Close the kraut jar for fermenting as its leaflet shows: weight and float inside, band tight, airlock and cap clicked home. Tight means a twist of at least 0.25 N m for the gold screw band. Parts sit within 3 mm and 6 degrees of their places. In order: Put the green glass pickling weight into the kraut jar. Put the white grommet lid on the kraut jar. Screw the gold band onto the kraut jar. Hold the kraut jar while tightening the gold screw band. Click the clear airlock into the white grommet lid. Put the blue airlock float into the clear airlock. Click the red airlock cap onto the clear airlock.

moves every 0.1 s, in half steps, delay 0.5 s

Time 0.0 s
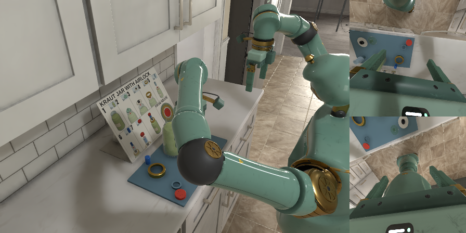C533 R572608465500600500560500580110e625576508 L512631421500600500441500420110e513590350

hold
B501499504
B502496513
R500500500 L500500500 B505492526
B507488538
B509484550
B512482560
B514479569
B515477574
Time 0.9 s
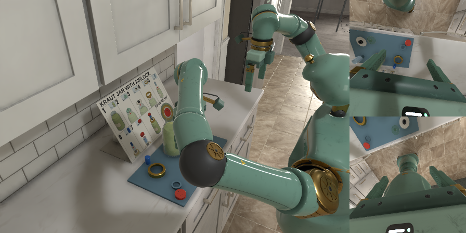C533 R570608465500600500558500581110e623576509 L512631419500600500443500418110e514590349

B515477576
B515477578
L502498499 B515477575
B514478571
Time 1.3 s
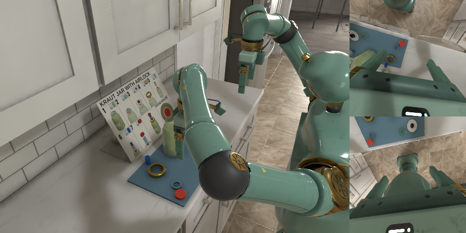C533 R561608463500600500545500590110e608576514 L511631409500600500456500410110e523590340

B513480565
B511483556
B509486546
B506489534
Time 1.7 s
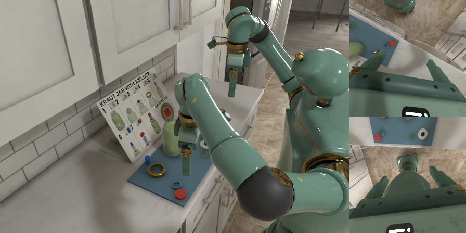C533 R549608458500600500523500597110e583576518 L512631393500600500478500403110e539590329

B504493522
hold
hold
hold
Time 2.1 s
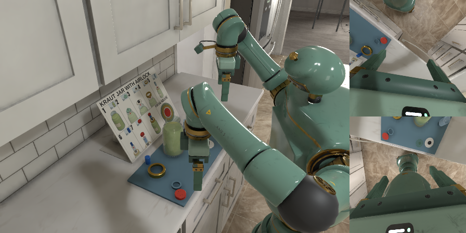C533 R540608452501600500505500600110e561576517 L515631382500600500496500400110e555590323

hold
hold
hold
hold
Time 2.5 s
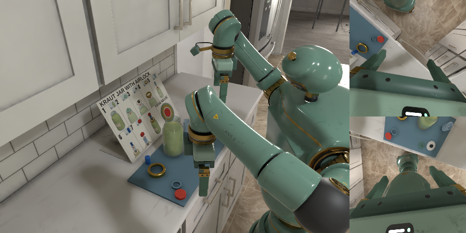C533 R538608449500600500500500600110e553576516 L517631378500600500501500400110e561590322

hold
Le508488502
Le509482506
R501504502500500500460 L502500503502500499500e512480507
R500526510500504500460 L503508512507494496500e507488503
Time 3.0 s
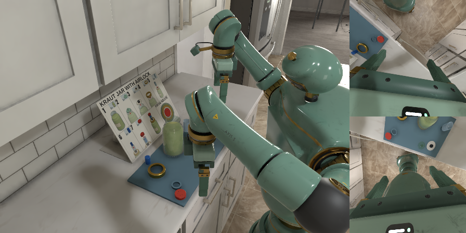C533 R538608449500600500500500600110e554576516 L517631378500600500501500400110e560590322

R496552519500506500460 L503516519513486494500e498506497
R493576529500510500463 L506524530518482490500e484530491
R493592536500512500500 L511528541522478485500e464566486
R493600539500514500500 L514528546524476482500e458578488
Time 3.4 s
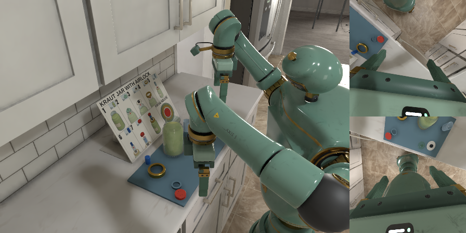C533 R538608449500600500500500600110e554576516 L517631378501600500501500400110e562588322

R491602540500514500500 L513528544525476480500e475560488
R492602542500512500500 L513528544525476483500e489538491
R492602542500512500500 L511528545526476485500e495532489
R492602542500514500500 L511528545526476485500e493536490
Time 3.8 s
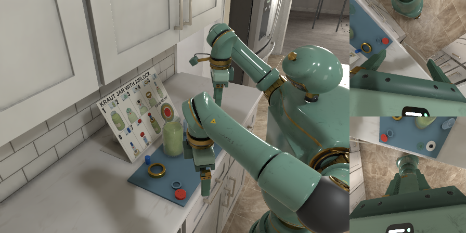C533 R537621454500600500506500600040e550582521 L518635383506599510512509401110e561589322

R492602542500514500500 L510528544525476483500e494544487
R492602542500514500500 L509526545527476482500e495546486
R494602541501514502500 L509526545527476482500
R494602538501512502500 L509526545525476483500
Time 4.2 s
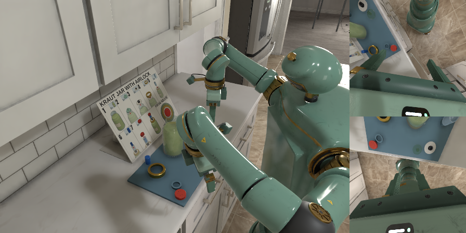C533 R535643463500600500515500599040e547596532 L520641393515594530531524408110e555602320

R494596533500512500500 L508526543526476485500
R495580525500510500500 L508526543526476485500
R497560514501508502500 L507524539523478484500
R499530506 L506514523513486491500
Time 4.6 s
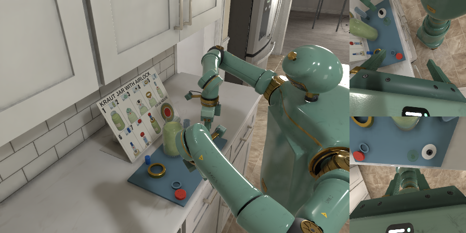C533 R533665471501600500525500597040e548609541 L522647403520585550551534421110e554611317

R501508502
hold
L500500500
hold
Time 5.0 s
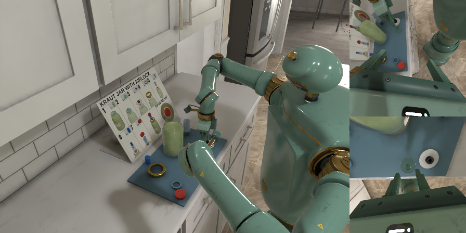C533 R532684478501600500533500594040e551621547 L524653413519572567568540438110e554619315

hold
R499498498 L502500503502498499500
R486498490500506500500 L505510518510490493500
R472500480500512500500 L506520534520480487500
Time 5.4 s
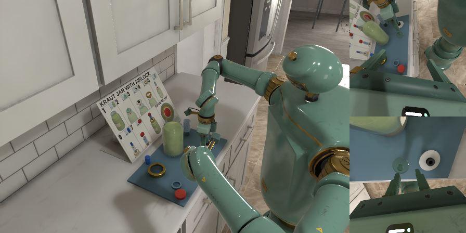C533 R532687478500600500534500594040e551623547 L524654414518569571571540443110e554621314

R458500470500516500500 L505526540526476485500
R452498465498518501500 L504526541526476485500
R457498469498518501500 L505524543525476483500
R467500476500514500500 L505522540523476484500
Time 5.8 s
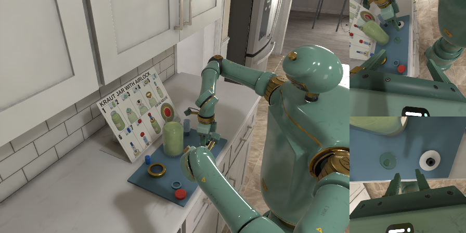C533 R532687478500600500535500594040e551623547 L524654415517567572573540444110e554622314

R482500488 L505514525515484490500
hold
R500498500
hold
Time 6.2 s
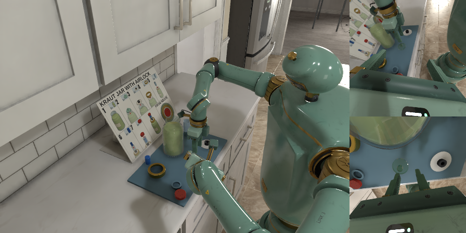C533 R523687471500600500546500589040e545623541 L525660424511552585585539465110e555629313

R500502500
R501518497
R503536493
R503544493
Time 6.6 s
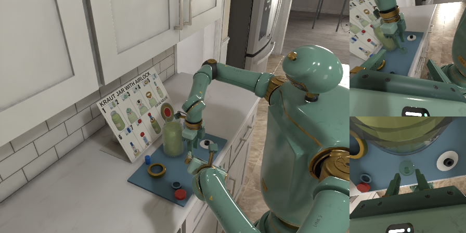C533 R519687469501600500550499587040e542623537 L526662428506544590590536476110e555634314

R501542497
R500526500
R500510500
hold
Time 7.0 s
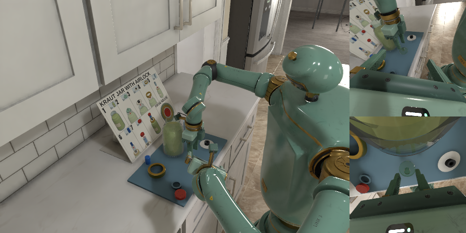C533 R519690469500600500550500587040e542624537 L526662428506544590590536476110e555634314

hold
R503498501500500500467
hold
hold
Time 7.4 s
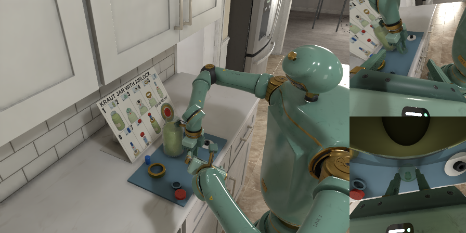C533 R519697468501600500550500587040e541629536 L526663428506544590590536476110e555634314

R500500500
hold
hold
R500474500 L502510518510490493500
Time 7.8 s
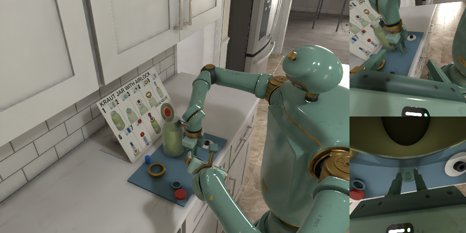C533 R519697468501600500550500587018e541629536 L526663428506544590590536476110e555634314

R502446499 L504520534522480485500
R503416498 L505526540525476483500
R504398499 L503522537524476486500
R504388499500500500500 L504514524516484492500
R502388499
R493390504
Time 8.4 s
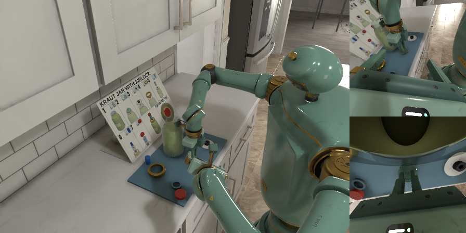C533 R519695468501600500550500587017e541628536 L526663429504542591591535479110e555635314

R482392517
R463404535
R446420549
R436434558
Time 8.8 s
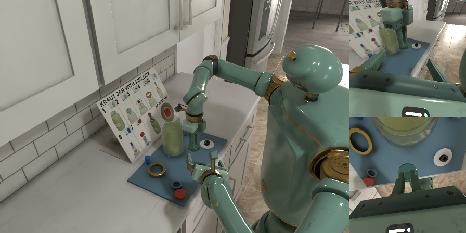C533 R520675468500600500550500587017e543617536 L526668437494527596596527499110e554642316

R432444560
R440462555
R453480544
R474492525501500502500
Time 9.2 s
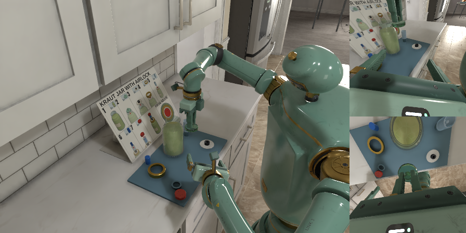C533 R515653472500600500550500587017e546604537 L527668437493527596596527499110e554642316

R491498508
hold
hold
R499526498
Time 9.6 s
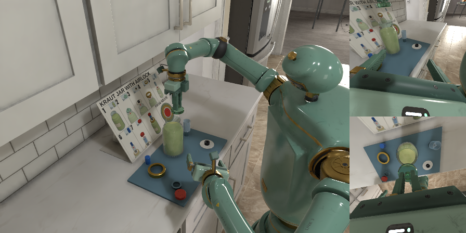C533 R502641484501600500550500587017e549598537 L527668437493527596596527499110e554642316

R498552497
R499560498
R500550500
R502542499
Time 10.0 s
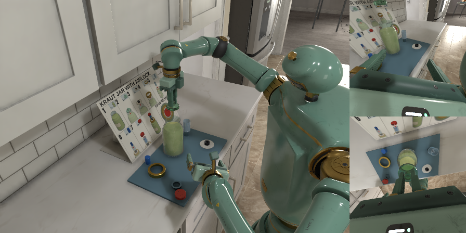C533 R498640487500600500550500587017e550597536 L527668437493527596596527499110e554642316

R502538499
R500534500
R500530500
R501524502
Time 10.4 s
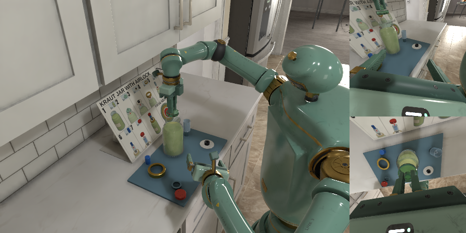C533 R498649486500600500550500587017e548602537 L526668437493527596596527499110e554642316

R503518501
R502514499
R500510500
R500506500
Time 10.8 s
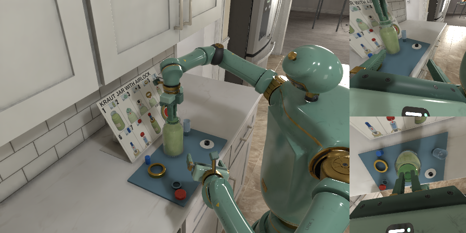C533 R498658486500600500550500587017e547607539 L527668437493527596596527499110e554642316

R503504501500500500510
R503502501500500500508
hold
hold
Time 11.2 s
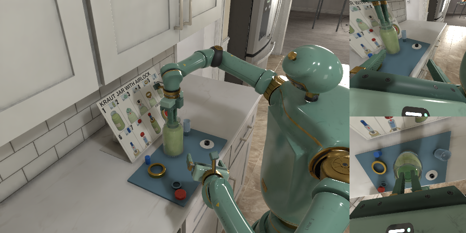C533 R498663486500600500550500587017e547609539 L527668437493527596596527499110e554642316

hold
hold
R502476499 L501510516512490492500
R502450499 L501520533522480485500
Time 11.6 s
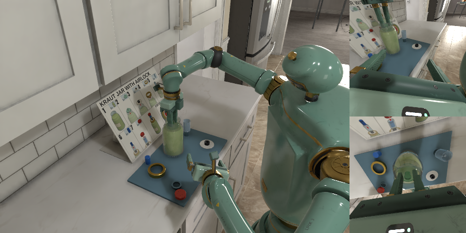C533 R498664486500600500550500587025e547610540 L527668437493527596596527499110e554642316

R511430498e507472496 L502526539525476483500
R525426498 L504526538525476483500
R555450499 L503526537525476483500
R585486501 L504526534523476484500
R594522507 L503522529520478487500
R588550513499500498519 L503516522515484490500
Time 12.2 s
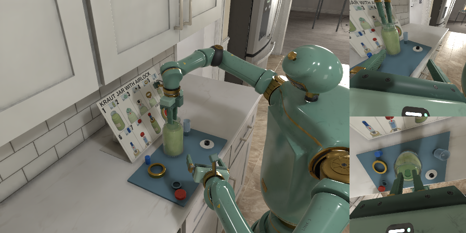C533 R498659486500600500550500587025e547607539 L526670440488520597597522508110e553645318

R577568518 L501508512508492494500
R569578521
R561584522502500499500
R555588523
